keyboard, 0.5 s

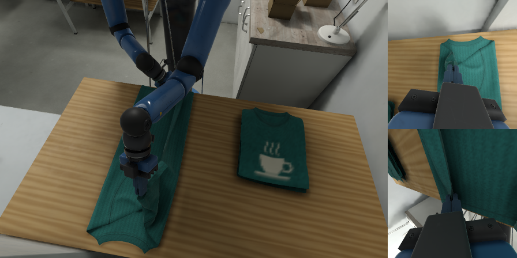R -43 761 644, 63 77 -10, -76 64 12, 5. L -138 620 149, -3 83 -55, -92 20 34, 3. Base. Camera 787, 3 86 51, 100 -3 0

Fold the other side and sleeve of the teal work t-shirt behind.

L> a19 f11 w4 e3 l3 x3
